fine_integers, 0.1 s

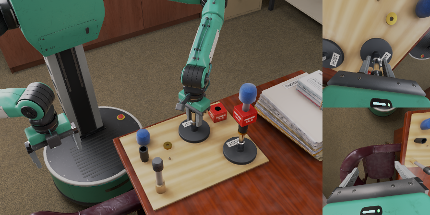R 651 -225 247, 0 0 -100, 0 100 0, 110. L 615 263 71, 0 0 -100, -97 -26 0, 36. Camera 1372 -248 1036, -64 32 -70, 50 86 -6
65095,-22458,24699,-4,31375,41,11000,61496,26340,7077,-24898,19156,9,3583

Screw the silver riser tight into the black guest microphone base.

65095,-22473,24699,-2,31373,51,11000,61477,26376,6983,-25014,19017,62,3583
